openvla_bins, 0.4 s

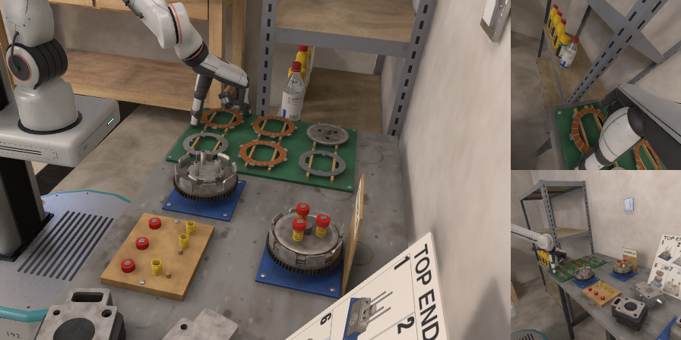R -86 -142 1189, -4 83 55, 87 -24 43, 93, tips 22 -11 176, 22 143 178, 9 62 105, -14 57 93, -30 55 84. Camera 1374, 5 -83 -56

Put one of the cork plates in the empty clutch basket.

128 128 128 128 128 128 128 128 135 127 128 122 128 128 128 128 128 128 128 128 128 128
